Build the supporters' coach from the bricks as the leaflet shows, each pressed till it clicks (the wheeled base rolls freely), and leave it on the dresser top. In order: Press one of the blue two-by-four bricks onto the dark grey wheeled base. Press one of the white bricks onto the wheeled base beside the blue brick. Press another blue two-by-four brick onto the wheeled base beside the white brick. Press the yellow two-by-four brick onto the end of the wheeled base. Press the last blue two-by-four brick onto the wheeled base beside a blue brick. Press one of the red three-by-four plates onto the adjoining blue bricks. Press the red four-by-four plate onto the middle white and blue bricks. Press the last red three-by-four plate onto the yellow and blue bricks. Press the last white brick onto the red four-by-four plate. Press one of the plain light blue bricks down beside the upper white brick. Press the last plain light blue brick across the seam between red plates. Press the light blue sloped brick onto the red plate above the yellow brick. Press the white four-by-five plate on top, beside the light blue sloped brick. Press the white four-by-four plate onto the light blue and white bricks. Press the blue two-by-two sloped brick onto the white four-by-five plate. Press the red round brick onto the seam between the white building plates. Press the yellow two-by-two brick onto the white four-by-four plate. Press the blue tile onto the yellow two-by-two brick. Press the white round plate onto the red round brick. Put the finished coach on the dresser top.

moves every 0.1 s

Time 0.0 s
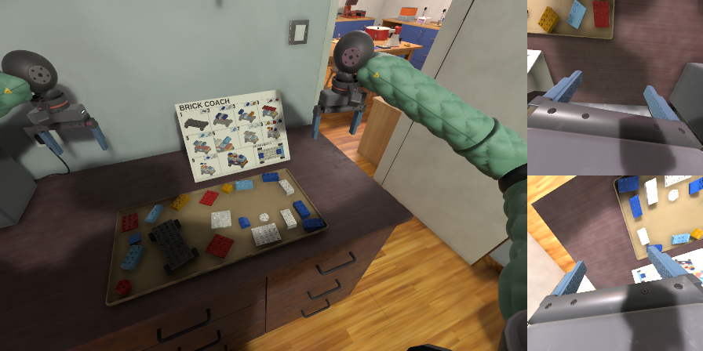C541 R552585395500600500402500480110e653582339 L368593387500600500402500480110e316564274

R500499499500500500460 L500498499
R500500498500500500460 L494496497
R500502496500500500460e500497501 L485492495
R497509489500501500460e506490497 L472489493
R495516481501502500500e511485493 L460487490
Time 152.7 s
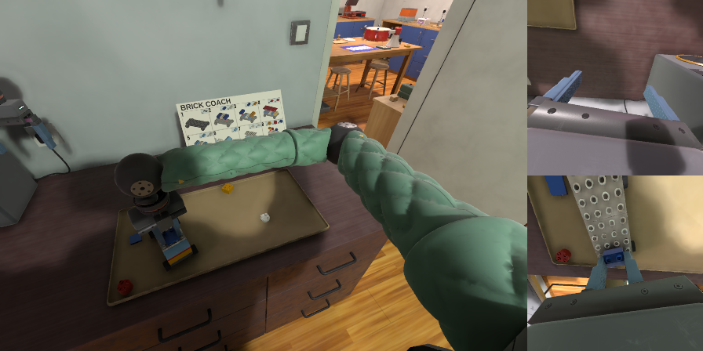C541 R440626334500600500578500562030e557582378 L338588380500600500402500480110e311560259

R501506499
R501507499
hold
hold
hold
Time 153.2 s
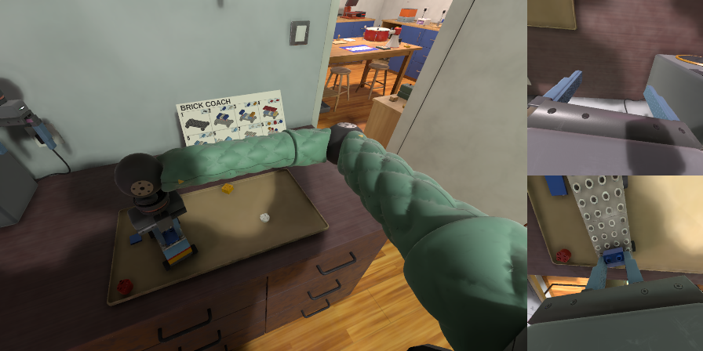C541 R440626335500600500578500562030e557582379 L337588380500600500402500480110e311560260

hold
hold
R501503498
R501500498
R501496498
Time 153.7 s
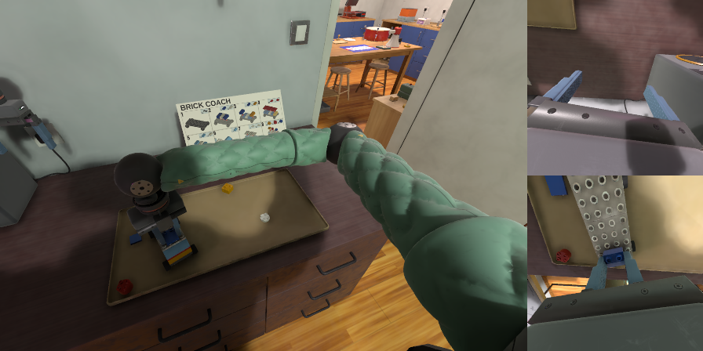C541 R440626335500600500578500562030e557582378 L338588380500600500402500480110e311560259

R501492498
R502491499
R502493499
hold
hold
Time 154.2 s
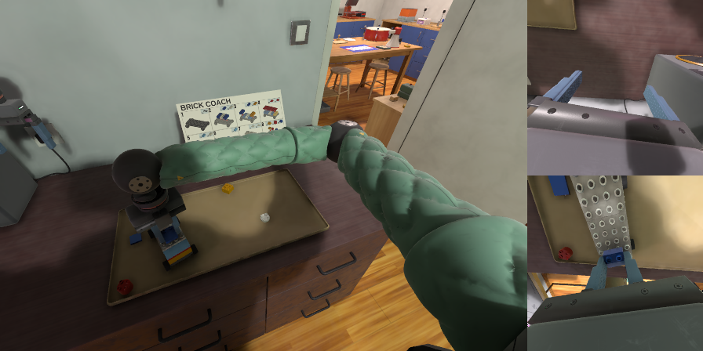C541 R440624334500600500578500562030e557580379 L338588380500600500402500480110e311560259

hold
hold
R501498499
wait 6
R501500499
R501503499
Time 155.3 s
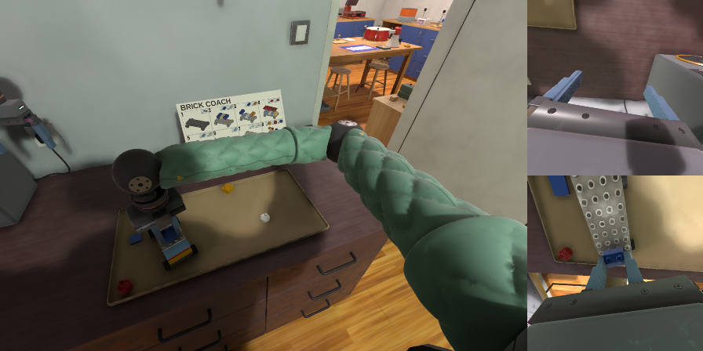C541 R440624334500600500578500562030e557580379 L338588380500600500402500480110e311560259

R501505499
R501506499
R501506499
R501506500
R501505499
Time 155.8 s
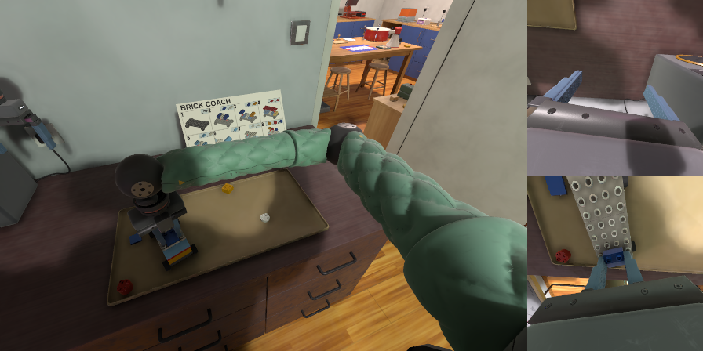C541 R440627334500600500578500562030e557582378 L338588380500600500402500480110e311560259

R501505499
hold
hold
hold
hold
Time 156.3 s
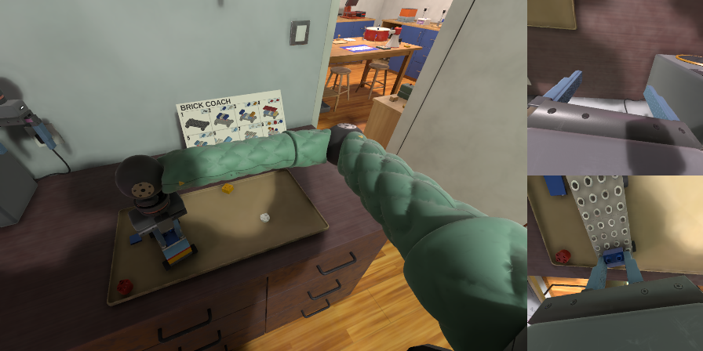C541 R440627335500600500578500562030e557583378 L338588380500600500402500480110e311560259

hold
hold
R501501499
R501499499500500500510
R501499499500500500509
hold
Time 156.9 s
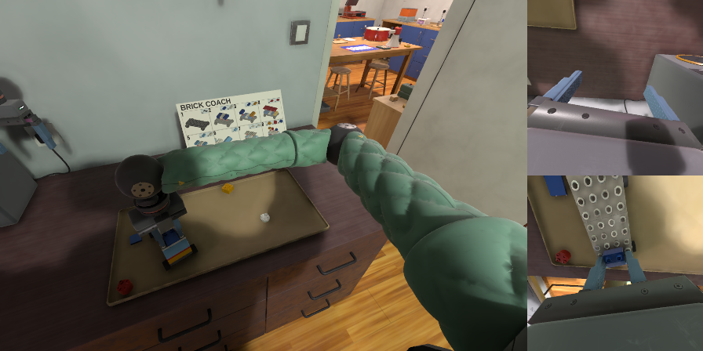C541 R440627334500600500578500562040e557582378 L338588380500600500402500480110e311560259

hold
R502497498
R502490499
R501482499
R500479498
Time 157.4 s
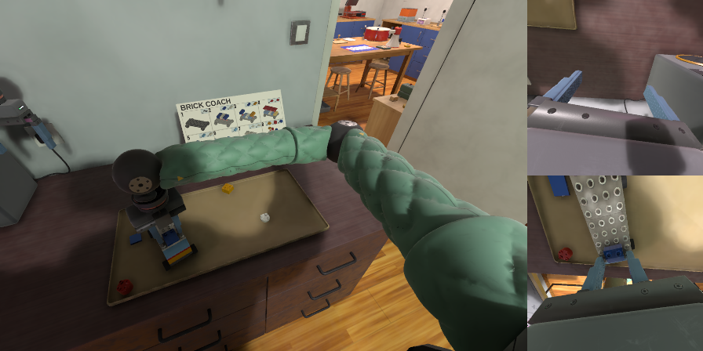C541 R440623334500600500578500562039e557581378 L338588380500600500402500480110e311560259

R497480496500502500500
R488487489500507500500
R478494481500513500500
R468498472500519500500
R462500467500522500500
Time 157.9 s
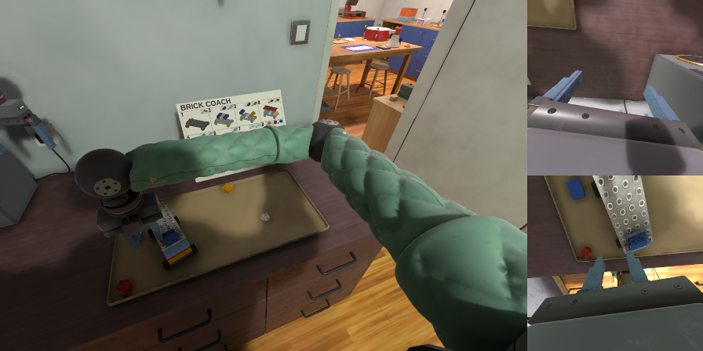C541 R428619325500600500590500543039e544579378 L338588380500600500402500480110e311560259

R460506465500523500500
R464513467500521500500
R472524474500517500500
R481532483500511501500
R491536491500506501500
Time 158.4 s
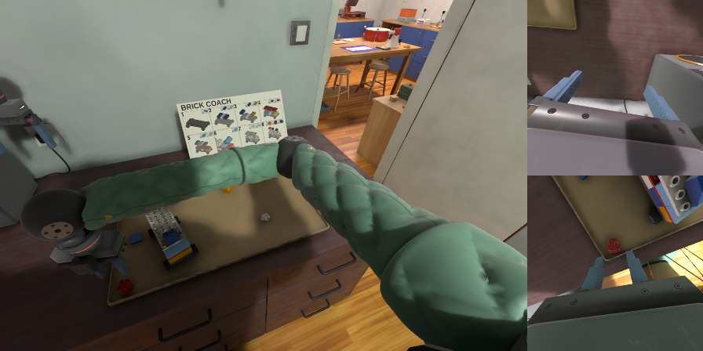C541 R413631312500600500599500514039e523588372 L338588380500600500402500480110e312560260

R498534497
R501526499
R501515499
R501506499
hold
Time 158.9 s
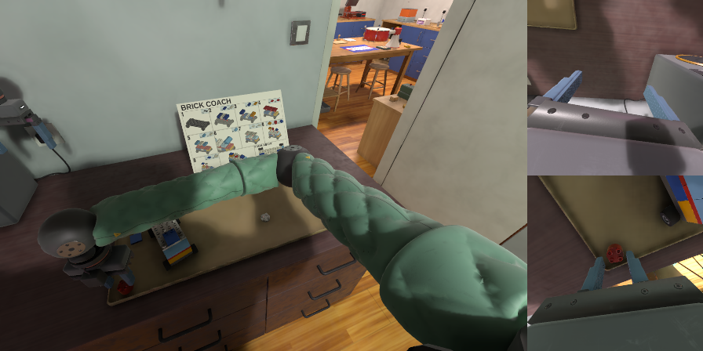C541 R412641312500600500599500513039e523594370 L338588380500600500402500480110e312560259

hold
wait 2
R501503499500501500500
R500507499
R501509499500501500500
R501508499
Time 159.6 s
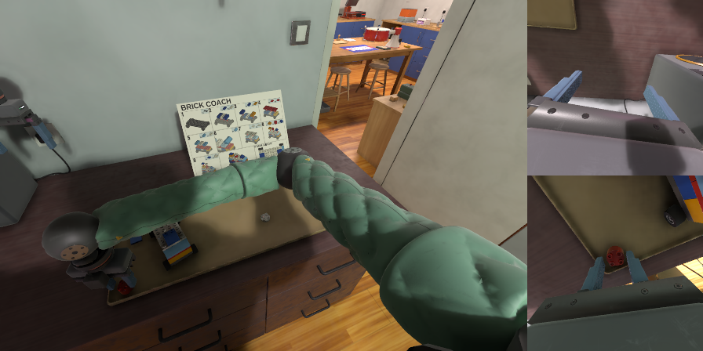C541 R412645312500600500599500511039e524596369 L338588380500600500402500480110e312560259

R501509499
R501508499
hold
R501500499
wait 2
R501499499501500500461
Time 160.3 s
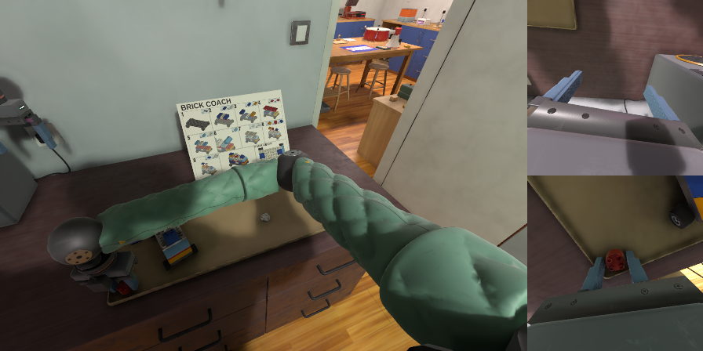C541 R412648312500600500599500511039e524598369 L338588380500600500402500480110e312560259

hold
hold
R501498500
hold
hold
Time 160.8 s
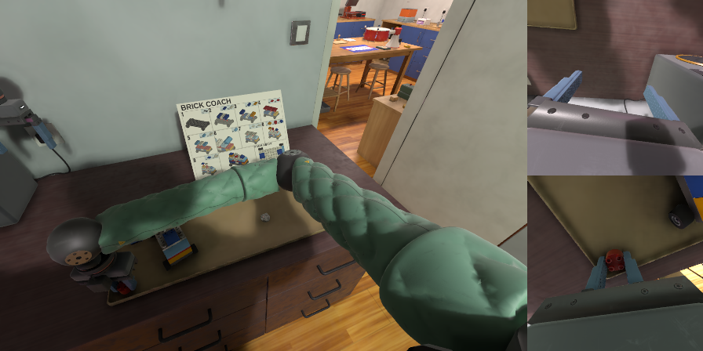C541 R412648312500600501599499511030e524597369 L338588380500600500402500480110e312560260

R501494499
R501485499
R503472503500498501500
R507461510500495500500
R512456520500491500500
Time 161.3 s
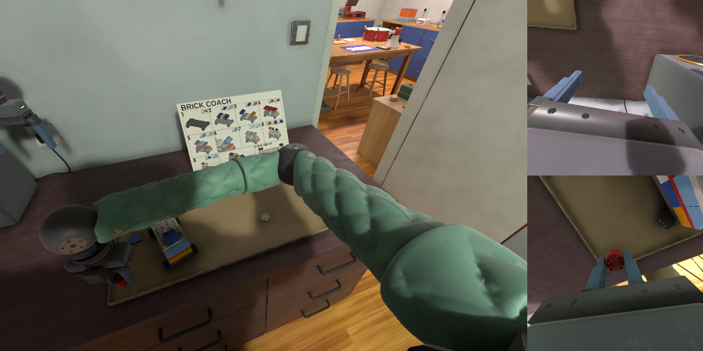C541 R413638314500600500599500515030e525592371 L338588380500600500402500480110e312560260

R516457528500487500500
R519462536500484500500
R521470540500482500500
R523478543500481499500
R523488543500481499500
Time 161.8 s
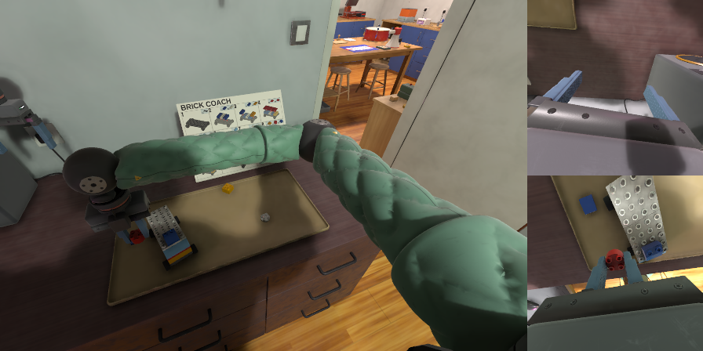C541 R423620333500600500590500544030e540578378 L338588380500600500402500480110e312560259

R520496539500482500500
R516501529500487500500
R510501516500492500500
R505501507
R502500502501499500500
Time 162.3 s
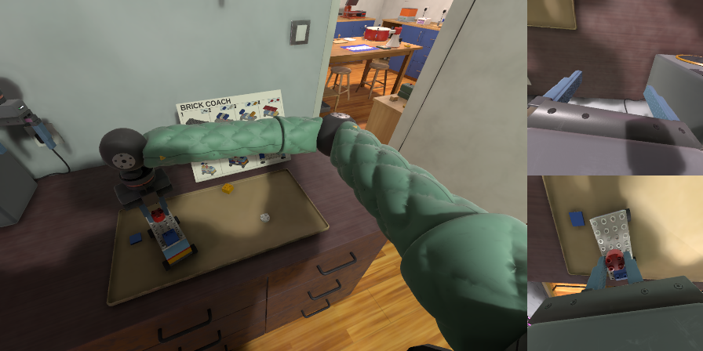C541 R430620347500600500579500562030e551575379 L338588380500600500402500480110e311560259

hold
hold
hold
hold
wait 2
R501500499
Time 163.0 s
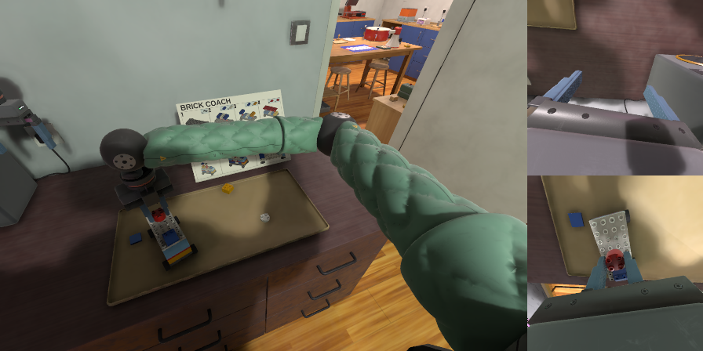C541 R430620347500600500579500562030e551575379 L338588380500600500402500480110e311560259

R501503500
R501505501
R501506500
R501505499
R501505499
